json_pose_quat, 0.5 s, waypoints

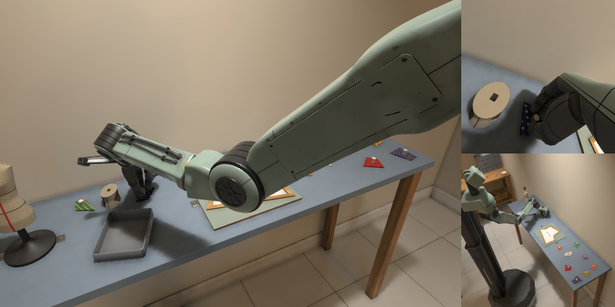R 519 558 26, 0 0 -100, 100 0 0, 19, tips 19 37 148, 31 75 150, 8 76 150, -14 48 79. Base. Camera -176 251 552, 86 3 -51, 1 -100 -5
{"arm": {"position": [0.519, 0.558, 0.026], "rotation": [0.000, 0.707, 0.707, -0.001], "gripper": 0.019, "thumb": [0.019, 0.037, 0.148], "index": [0.031, 0.075, 0.150], "middle": [0.008, 0.076, 0.150], "ring": [-0.014, 0.048, 0.079]}, "base": [0.000, 0.000, 0.000]}

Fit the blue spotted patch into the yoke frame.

{"arm": {"position": [0.519, 0.559, 0.024], "rotation": [0.000, 0.707, 0.707, 0.000], "gripper": 0.003, "thumb": [0.020, 0.044, 0.148], "index": [0.031, 0.064, 0.150], "middle": [0.008, 0.066, 0.150], "ring": [-0.014, 0.049, 0.080]}}
